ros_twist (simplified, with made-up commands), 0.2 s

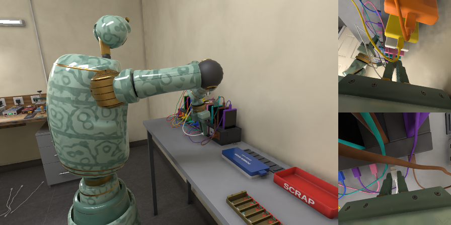R 527 -81 51, 21 0 -98, 0 -100 0, 15. L 641 81 217, 1 -75 -67, 100 1 0, 11. Base. Camera 62 -863 406, 33 91 -26, 94 -35 -4

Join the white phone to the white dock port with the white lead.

right_twist: {linear: {x: 0.043, y: 0.000, z: 0.001}, angular: {x: 0.01, y: -0.02, z: 0.00}}
right_gripper: {position: 0.000}
left_twist: {linear: {x: 0.003, y: 0.006, z: -0.042}, angular: {x: -0.02, y: 0.00, z: 0.00}}
left_gripper: {position: 0.000}
cmd_vel: {linear: {x: 0.000, y: 0.000}, angular: {z: 0.00}}
